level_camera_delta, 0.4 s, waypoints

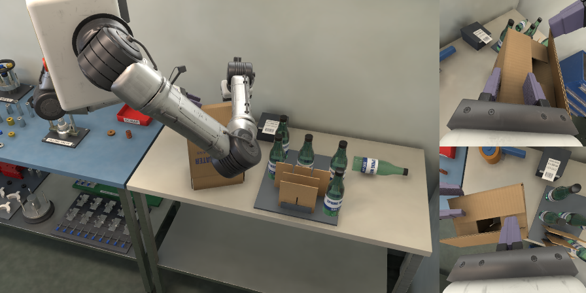R 27 818 1179, -8 88 47, 99 0 16, 0. L -108 867 1229, 89 45 3, 15 -23 -96, 44. Base. Camera 2039, -2 66 75, 100 3 0

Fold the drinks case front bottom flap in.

R498538516500500500500 L499503500500500501499 B500500500
